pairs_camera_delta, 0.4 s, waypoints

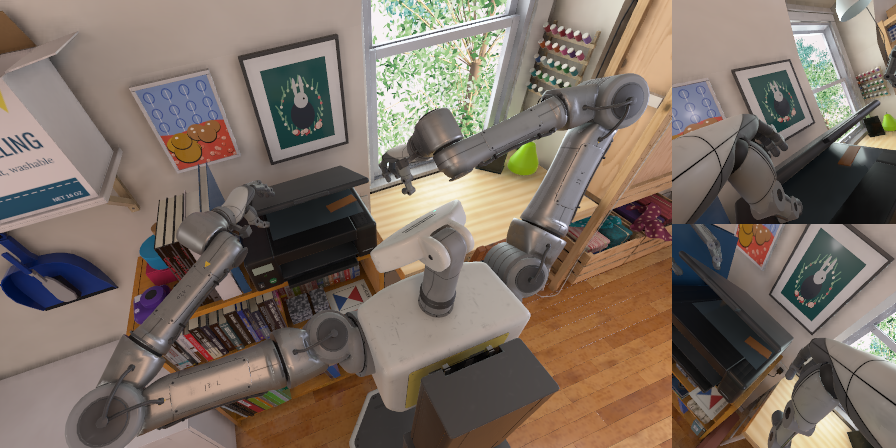R 162 -101 866, 12 70 71, -52 -57 64, 31, tips 14 18 123, 16 83 125, 7 47 80, -11 43 71. L -189 -43 887, 42 21 88, 0 97 -23, 69, tips 12 -8 134, 25 -94 135, 6 -94 135, -11 -95 131. Camera 1895, -11 -70 -70

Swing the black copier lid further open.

R: position x=+1 y=+17 z=+1 rotation rx=-0.4 ry=-0.6 rz=-0.7 grip=+1 thumb thumb_x=+0 thumb_y=+0 thumb_z=+0 index index_x=+0 index_y=+1 index_z=+0 middle middle_x=+0 middle_y=-1 middle_z=+0 ring ring_x=+0 ring_y=+0 ring_z=+0 | L: position x=+2 y=-4 z=+14 rotation rx=+0.4 ry=-0.2 rz=+0.0 grip=+1 thumb thumb_x=+0 thumb_y=+0 thumb_z=+0 middle middle_x=+0 middle_y=+0 middle_z=+0 ring ring_x=+0 ring_y=+1 ring_z=+0
